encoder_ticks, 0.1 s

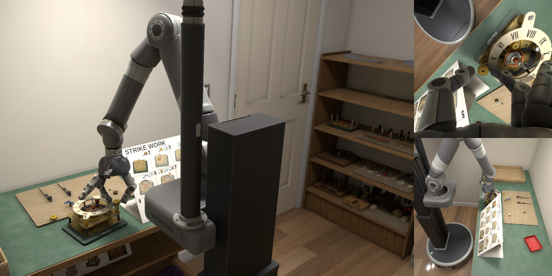R joints 3 25 22 131 -28 31 -17, 437 116 122, 0 0 -100, 71 70 0, 34, tips 0 -30 175, 30 121 160, 0 27 178, -30 125 157. Torso joints 850. Base. Camera -746 699 842, 71 -61 -35, -65 -76 3
2084,2329,2300,3542,1727,2401,1853,34,0,-30,175,30,121,160,0,27,178,-30,125,157,850,0,0,2048

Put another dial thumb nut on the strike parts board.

2039,2327,2249,3541,1771,2391,2017,34,0,-30,175,30,125,157,0,27,178,-30,124,157,850,0,0,2048
